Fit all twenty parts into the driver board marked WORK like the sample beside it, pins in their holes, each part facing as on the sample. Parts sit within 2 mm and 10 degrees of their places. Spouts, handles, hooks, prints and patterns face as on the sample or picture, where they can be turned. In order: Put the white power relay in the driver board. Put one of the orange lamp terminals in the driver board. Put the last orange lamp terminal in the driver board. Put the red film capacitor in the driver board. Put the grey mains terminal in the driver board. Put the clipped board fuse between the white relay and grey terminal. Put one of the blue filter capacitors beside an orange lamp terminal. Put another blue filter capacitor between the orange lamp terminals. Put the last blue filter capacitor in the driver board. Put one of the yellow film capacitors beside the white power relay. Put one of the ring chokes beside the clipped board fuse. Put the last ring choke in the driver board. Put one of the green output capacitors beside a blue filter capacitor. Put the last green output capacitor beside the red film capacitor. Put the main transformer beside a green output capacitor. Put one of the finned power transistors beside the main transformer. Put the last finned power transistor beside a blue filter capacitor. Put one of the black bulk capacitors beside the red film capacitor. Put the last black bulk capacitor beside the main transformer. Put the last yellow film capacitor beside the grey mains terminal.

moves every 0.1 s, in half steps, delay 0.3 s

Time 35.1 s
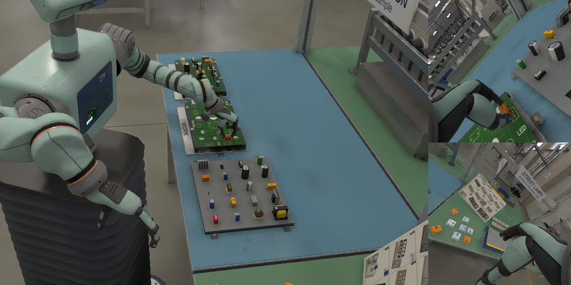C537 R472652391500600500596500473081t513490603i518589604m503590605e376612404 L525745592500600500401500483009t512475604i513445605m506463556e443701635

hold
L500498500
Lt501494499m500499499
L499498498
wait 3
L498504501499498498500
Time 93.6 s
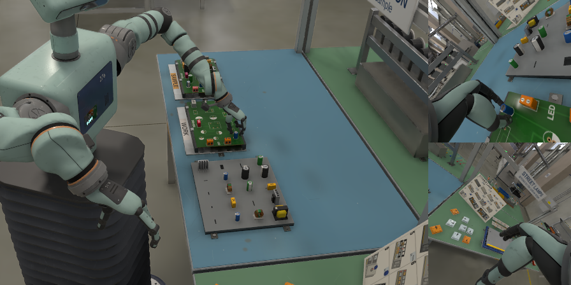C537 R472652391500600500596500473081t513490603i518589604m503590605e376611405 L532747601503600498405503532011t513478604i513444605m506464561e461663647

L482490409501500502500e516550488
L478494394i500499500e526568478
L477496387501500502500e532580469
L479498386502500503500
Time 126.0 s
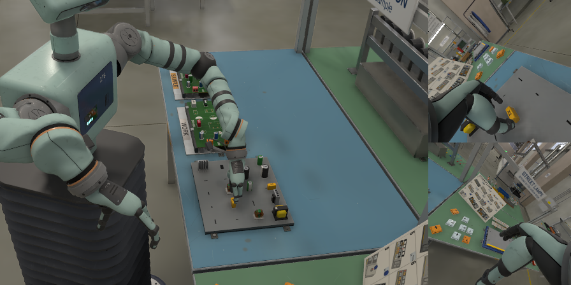C537 R472652391500600500596500473081t513490603i518589604m503590605e376611405 L528747517500600500480500598023t512486605i513436606m505463562e500685607

hold
L498504501
L500512503
L500516503
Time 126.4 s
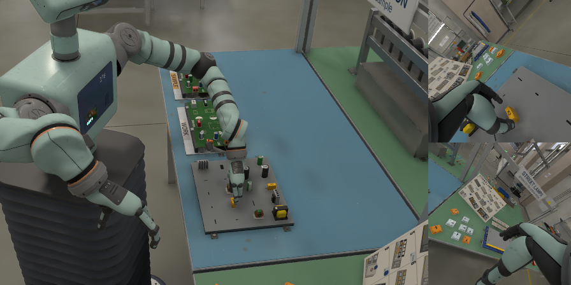C537 R472653391500600500596500473081t513490603i518589604m503590605e376611405 L528748517500600501480499598023t512486605i513436606m505463562e500685606

L500518500
L500514500499502498500
L498508501t500495500i500504500
L497502502500500500500t500493500i500506500
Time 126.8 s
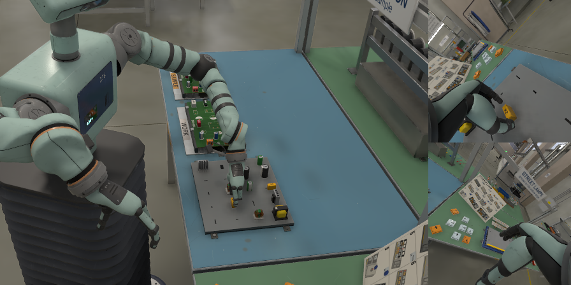C537 R472652391500600500596500473081t513490603i518589604m503590605e376611405 L528750517500600501480499598023t512486605i513436606m505463562e500686606

Li500506500
Lt500494500i500507500
Lt500495500i500507500
Lt500498499i500503499
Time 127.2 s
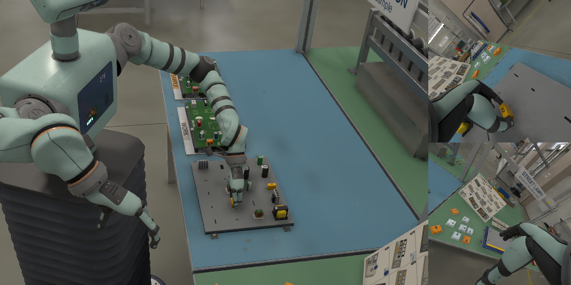C537 R472653391500600500596500473081t513490603i518589604m503590605e376611405 L528753517500600500481500598017t512481605i513440606m505463562e499688605

Lt501494498i501507498m500500499
Lt501493498m500500497
L498498501t501492498i501508498
Lm500500497e482530499
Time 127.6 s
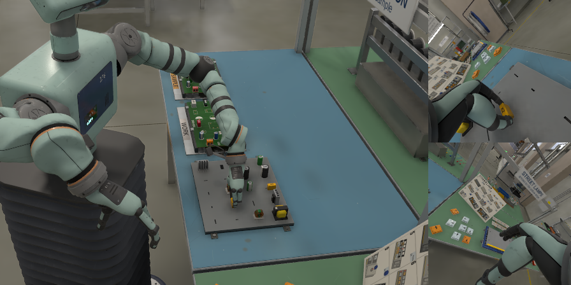C537 R472653391500600500596500473081t513490603i518589604m503590605e376611405 L528753517500600500481500598014t512479605i513443606m505463562e499687605

Lm500500497e462558496
Le453568490
Le450568483
Lt500493499m500500498e449566476
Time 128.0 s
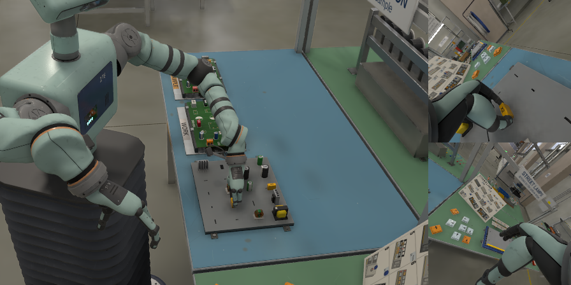C537 R472653391500600500596500473081t513490603i518589604m503590605e376611405 L528753517500600500481500598013t513479604i513444606m505463559e498690605

Le449564468
L498490501e460548470
L498474501e485518486
L497454510
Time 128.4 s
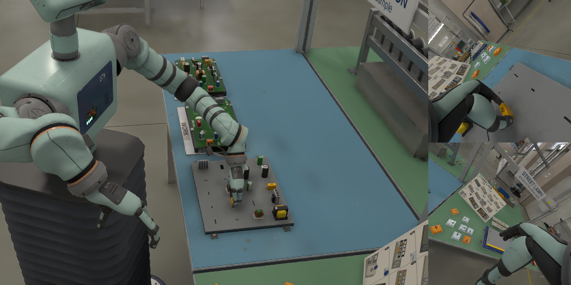C537 R472653391500600500596500473081t513490603i518589604m503590605e376611405 L528753517500600500481500598013t513479604i513444606m505463556e487705602

L494436525500496500500
L486434551500482500500
L477452582500458500500
L470472603500436500500e426502581
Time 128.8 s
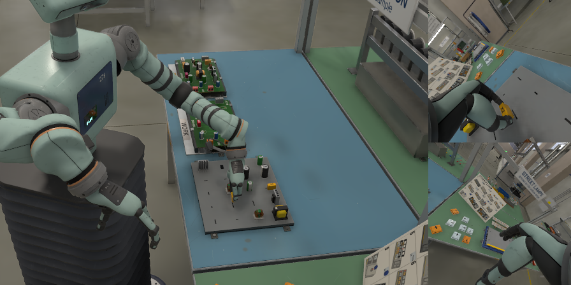C537 R472653391500600500596500473081t513490603i518589604m503590605e376611405 L527746519500600500480500598013t512479605i513444605m505463556e482710600

L469488606500424500500e407512570
L471496604500418500500e404512555
L471498602500416500500e403514538
L473500600500416500500e402516523
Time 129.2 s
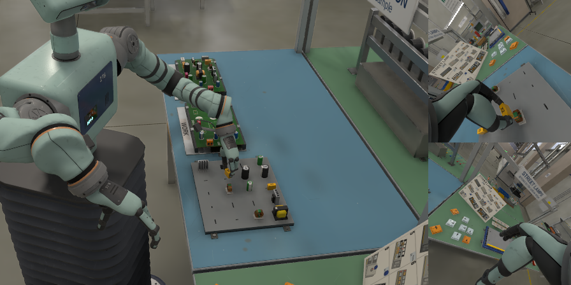C537 R472653391500600500596500473081t513490603i518589604m503590605e376611405 L523737537500600500446500584013t512479605i513444605m505463556e474707615

L471500602501416502500e407518510
L471500602501416502500
L471500602502416499500
L471500602502416499500
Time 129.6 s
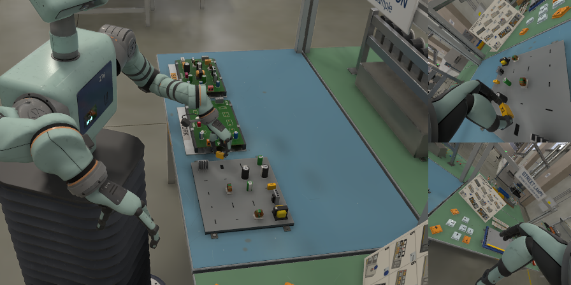C537 R472653391500600500596500473081t513490603i518589604m503590605e376611405 L517737556500600500410500544013t512479605i513444605m505463556e453710624

L471500602503416500500
L471500602503416500500
L471500602501416502500
L473500603501416502500e476534431
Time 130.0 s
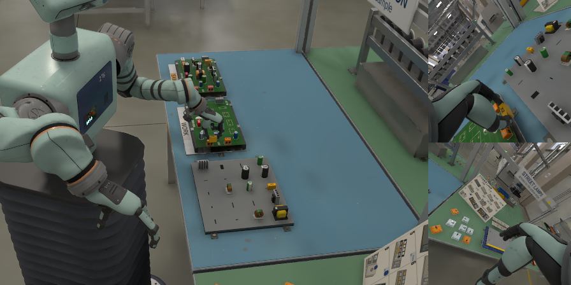C537 R472652391500600500596500473081t513490603i518589604m503590605e376611405 L511737581500600499403500475013t512479605i513444605m505463556e434714622

L474500602503416500500e493532428
L473500600503416500500e510530427
L473500600501416502500e529526436
L471502602501418502500e544522445
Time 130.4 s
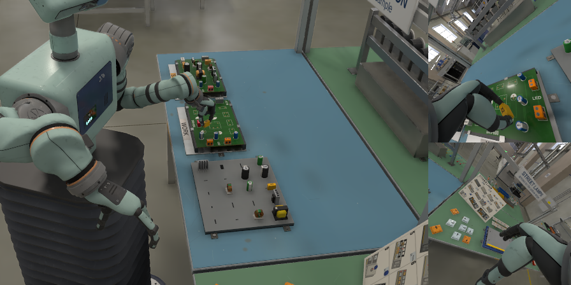C537 R471653391500600500596500473081t513490603i518589604m503590605e376611405 L505737603500600499436500423013t512479605i513444605m505463556e425721609

L471508602502424503500e547514460
L474518595502438503500e536504488
L479528578503462500500
L485532554503484500500
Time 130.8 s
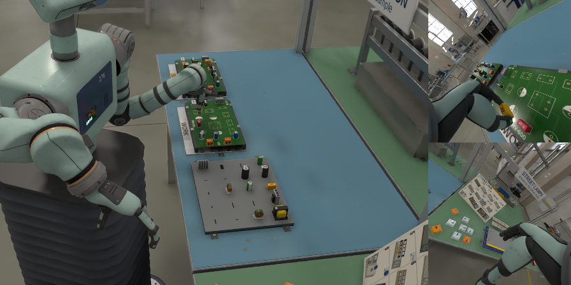C537 R472653391500600500596500473081t513490603i518589604m503590605e376611405 L499737625500600499492499400013t512479605i513444605m505463556e430727595

L490528527
L496518508
L498508501
hold
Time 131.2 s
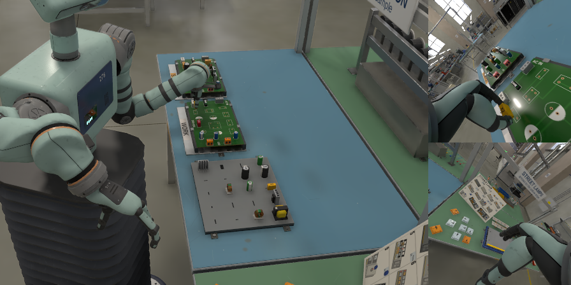C537 R472652391500600500596500473081t513490603i518589604m503590605e376611405 L495743640499600500517500401013t512479605i513444605m505463556e432726597

hold
hold
hold
hold
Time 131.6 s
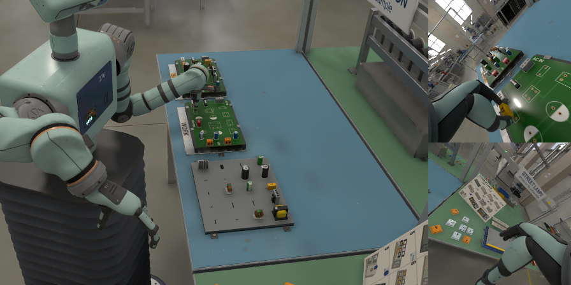C537 R472653391500600500596500473081t513490603i518589604m503590605e376611405 L494745640499600501517501401013t512479605i513444605m505463556e430726598

L503498500
hold
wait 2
L500502500500494500500
L500508500500492500500
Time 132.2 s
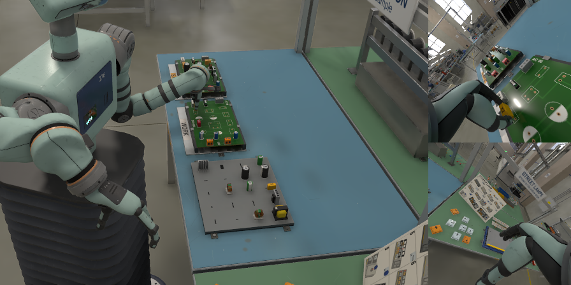C537 R472652391500600500596500473081t513490603i518589604m503590605e376611405 L495745640499600500517501401013t512479605i513444605m505463556e431726598

L500508500500494500500
L498504501
L500502503
L500502503
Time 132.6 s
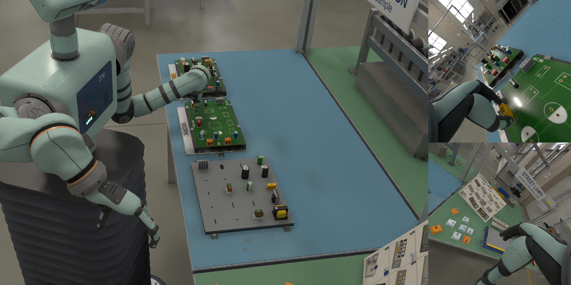C537 R472652391500600500596500473081t513490603i518589604m503590605e376611405 L495746640499600500520501402013t512479605i513444605m505463556e432726597

L498502501
L500504500
L500506500
L500506500
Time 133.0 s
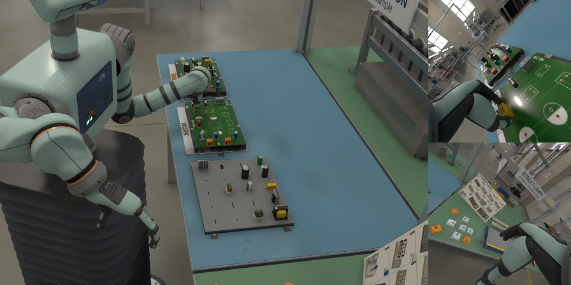C537 R472652391500600500596500473081t513490603i518589604m503590605e376611405 L495747640499600500521501402013t512479605i513444605m505463556e432726597

hold
hold
hold
L500496500
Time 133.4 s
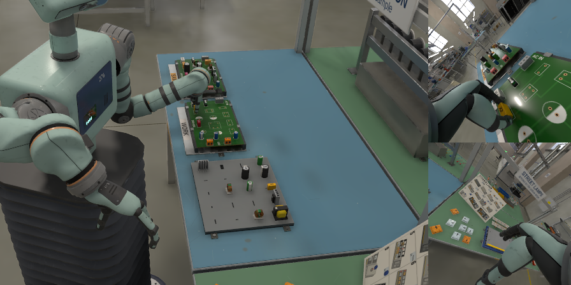C537 R472653391500600500596500473081t513490603i518589604m503590605e376611405 L495748640500600501521501402013t512479605i513444605m505463556e431726597

L501494502
L500494503501502502500
L498498501504504502500
hold
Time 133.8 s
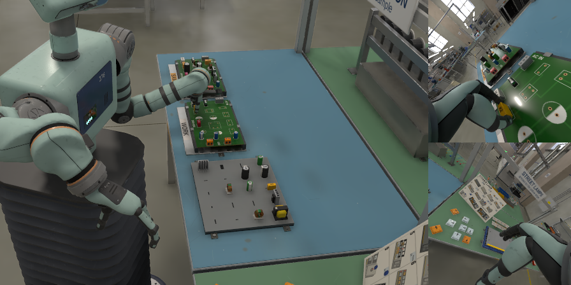C537 R472652391500600500596500473081t513490603i518589604m503590605e376611405 L495748640499600500521501402013t512479605i513444605m505463556e431726597

L498500501
L498502501
L498502501
L500502503
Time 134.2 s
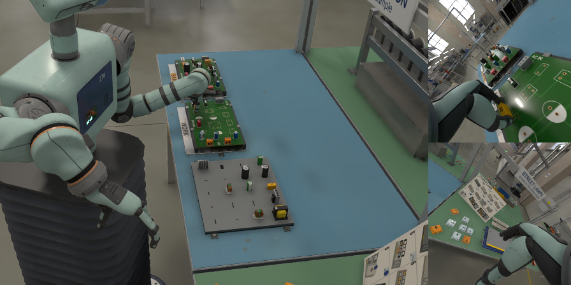C537 R472652391500600500596500473081t513490603i518589604m503590605e376611405 L495748640498600502519503402013t512479605i513444605m505463556e431726598

L501502502
L500500500e496498508
hold
hold
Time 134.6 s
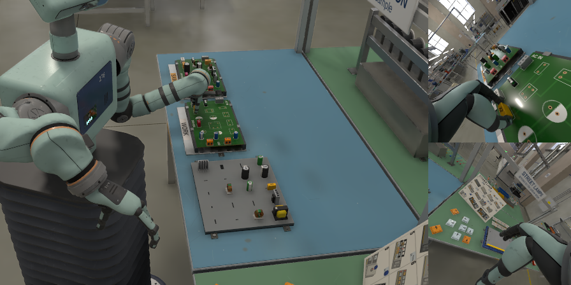C537 R472652391500600500596500473081t513490603i518589604m503590605e376611405 L495749641499600502519502402013t512479605i513444605m505463556e430726598

Lt501494499i500505499m500500499
Lt500498500i500502500m500500499
Lt500501500i500499500m500500501
Lt500501500m500500501
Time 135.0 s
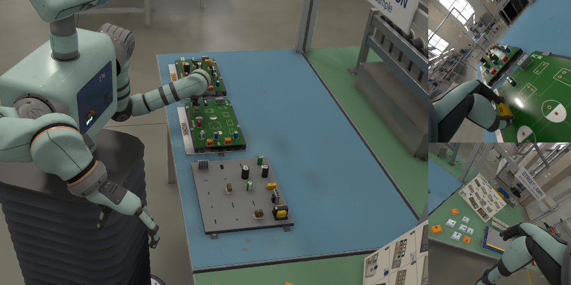C537 R472652391500600500596500473081t513490603i518589604m503590605e376611405 L495749641499600502519503402013t512479605i513444605m505463556e430725599

Lt500502500i500498500
Lt500502500i500498500
Lt500505500i500494500m500500501
Lt500504500m500500502
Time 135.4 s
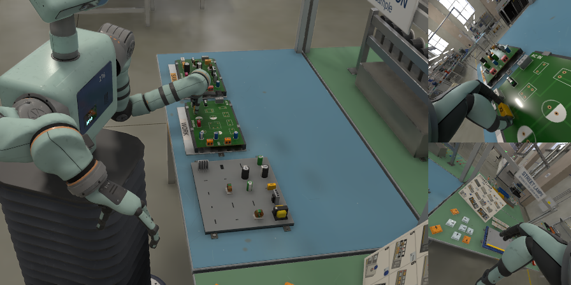C537 R472652391500600500596500473081t513490603i518589604m503590605e376611405 L495749640499600502519502402015t512480605i512443606m505463555e430725599

Lm500500505
Lt501500500i500499500
L498496501m500500504
L498480501
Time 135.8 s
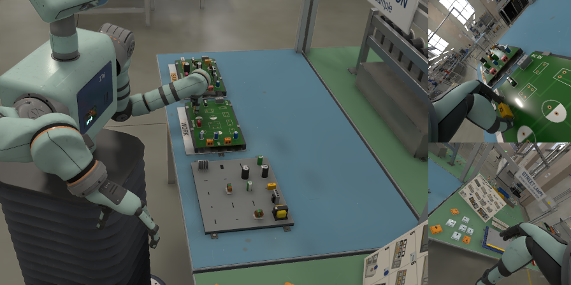C537 R472652391500600500596500473081t513490603i518589604m503590605e376611405 L495749640499600502519502402021t512484605i512438606m505463557e430725599

L502462496
L512458469500504500500
L524466439500508500500
L536478411500520500500e522510453
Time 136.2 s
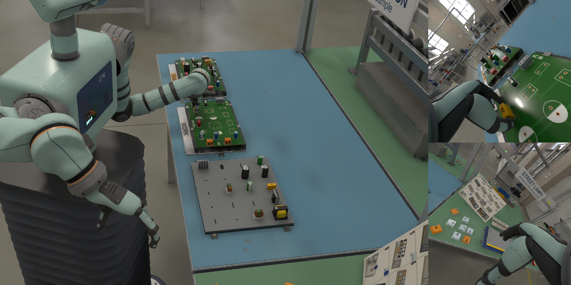C537 R472652391500600500596500473081t513490603i518589604m503590605e376611405 L495747641499600502519502402022t513484605i512437606m505463562e430726599

L543488390500532500500e508506464
L544496382498540501500e505504474
L545498381498546501500e506504481
L545500381497548500500e512502486
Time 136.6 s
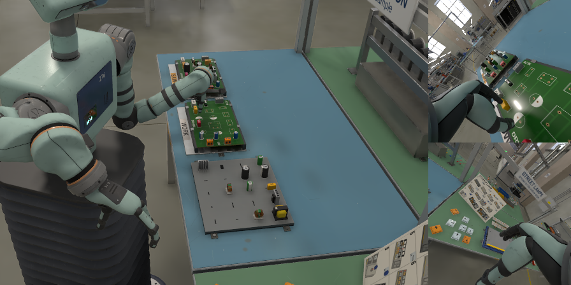C537 R472652391500600500596500473081t513490603i518589604m503590605e376611405 L500740628499600502511502401022t513484605i512437606m505463562e436728590

L545500381497548500500e519500488
L547500380497548500500e528500491
L547500380497548500500e537498492
L545500381496548501500e546496491
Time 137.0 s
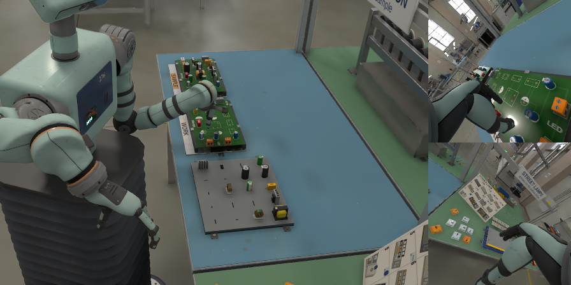C537 R472653391500600500596500473081t513490603i518589604m503590605e376611405 L510740602500600503479503402022t513484605i513437606m505463562e438729585

L545498381496548501500e553494490
L545500381497548500500e557492490
L545500381497548500500e564486489
L545498381497548500500e570482487
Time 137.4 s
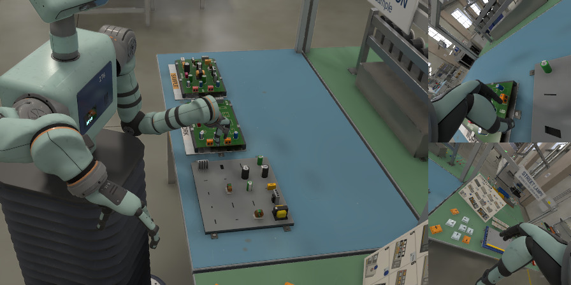C537 R472653391500600500596500473081t513490603i518589604m503590605e376611405 L520740575500600502446502416022t513484605i513437606m505463562e446728583

L545498381496548501500e576476485
L545500381497548502500e580470483
L547500382497546500500e580464480
L545500386497542500500e577460472
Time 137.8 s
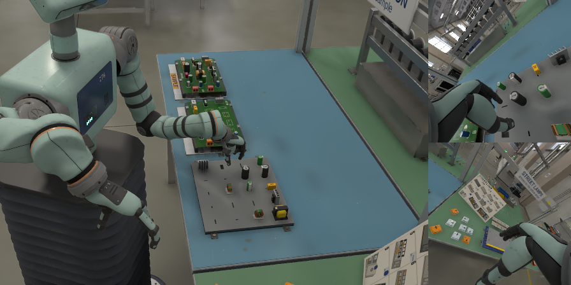C537 R472653391500600500596500473081t513490603i518589604m503590605e376611405 L530740548500600502420501440022t513484605i513437606m505463562e460726579

L542502393496538501500e569458466
L534510412496526501500e558460467
L525516434497514500500e551460474
L516518461e534472485
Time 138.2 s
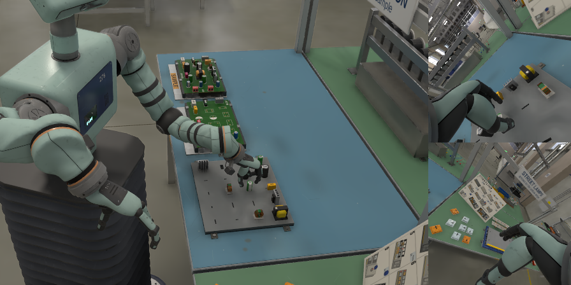C537 R472653391500600500596500473081t513490603i518589604m503590605e376611405 L540741522500600502404500471022t513484605i513437606m505463562e477718573

L508516484e515486494
L503508498
hold
hold
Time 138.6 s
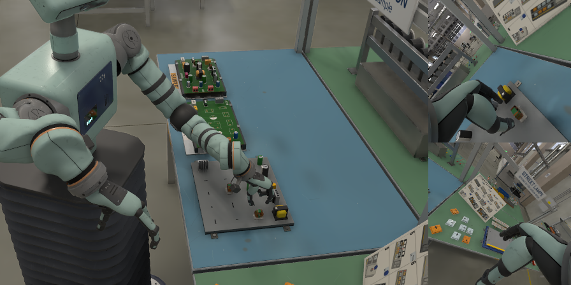C537 R472653391500600500596500473081t513490603i518589604m503590605e376611405 L546743507500600501401500483022t513484605i513437606m505463562e487711567

hold
hold
hold
L497498502
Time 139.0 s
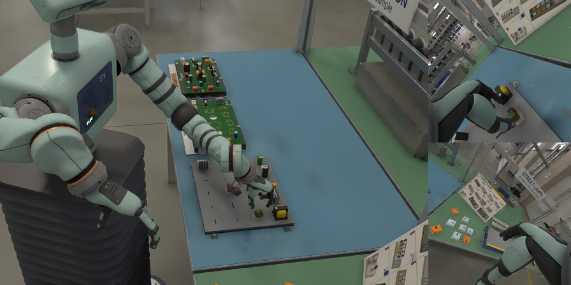C537 R472653391500600500596500473081t513490603i518589604m503590605e376611405 L547745505500600500401500483022t513484605i513437606m505463562e488710567

hold
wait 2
L500506503
L500516503
L498522501
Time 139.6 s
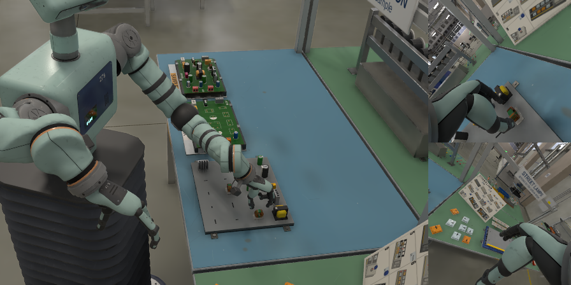C537 R472653391500600500596500473081t513490603i518589604m503590605e376611405 L547745505500600500401500483022t513484605i513437606m505463562e487710567

L498522501
L498516504
L498510504t500496500i500504500
L498504501t500494500i500506500
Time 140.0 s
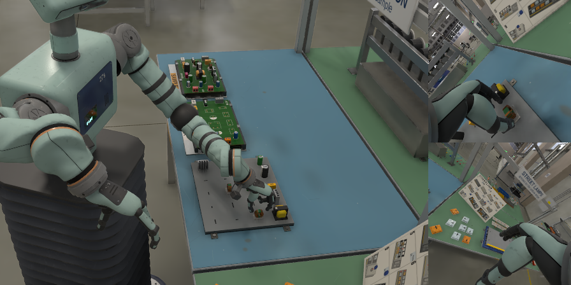C537 R472653391500600500596500473081t513490603i518589604m503590605e376611405 L547750505500600500401500483022t513484605i513437606m505463562e487710567

Lt500494500i500507500
Lt500495500i500507500
Lt500495500i500507500
Lt500499499i500503499
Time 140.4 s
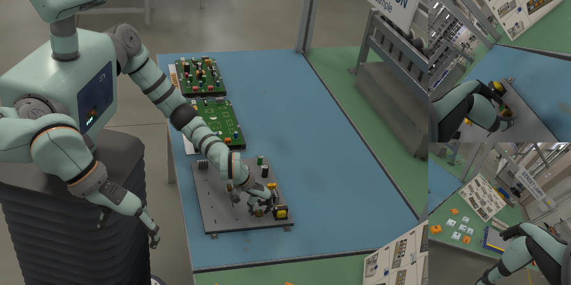C537 R472653391500600500596500473081t513490603i518589604m503590605e376611405 L547752505500600500401500483018t513482605i513439606m505463562e487711567

Lt500495498i501506498m500500499
Lt500493498i501507498m500500497
L500494503t500492498
L500480503m500500497
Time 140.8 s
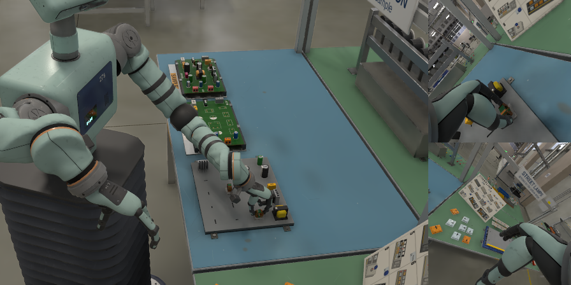C537 R472653391500600500596500473081t513490603i518589604m503590605e376611405 L547752505500600500401500483013t513479605i512444606m505463562e487711567

L498464504t501493499m500500497
L495446516
L490432533e498504521
L480442567m500500498e489514548
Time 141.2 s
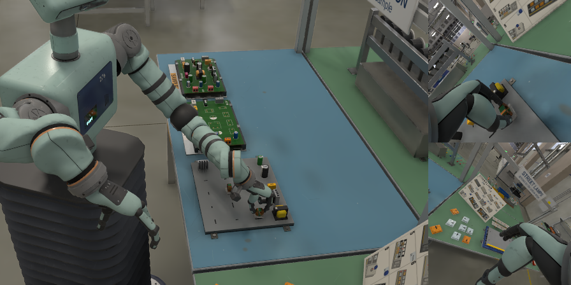C537 R472653391500600500596500473081t513490603i518589604m503590605e376611405 L547750505500600500401500483011t512478604i513445606m505463559e487711567

L472462599e471524574
L468480617e460524590
L467492622e455516596
L465498624e451508602
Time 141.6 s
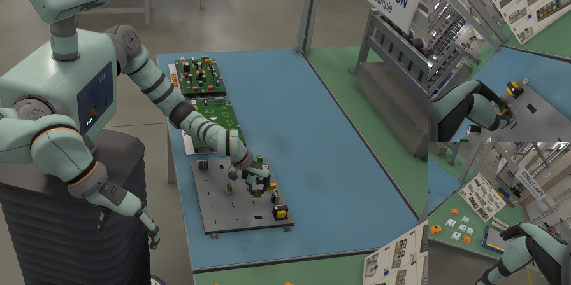C537 R472653391500600500596500473081t513490603i518589604m503590605e376611405 L544737516500600500401500483011t513478605i512445606m506463556e485712573

L464500622e448498607
L464500622e443486608
L465500624e439474608
L465500624e435462606
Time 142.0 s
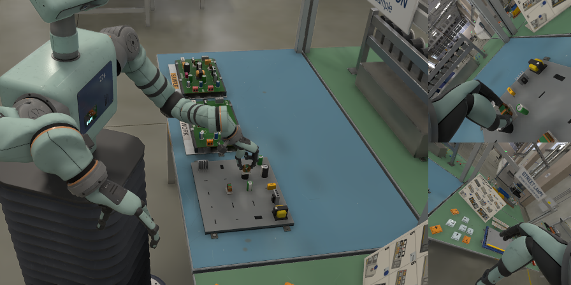C537 R472652391500600500596500473081t513490603i518589604m503590605e376611405 L538736539500600499401500483011t513478605i512445606m506463555e476716594

L464498622e430452603
L466498621
L466498621
L466498618
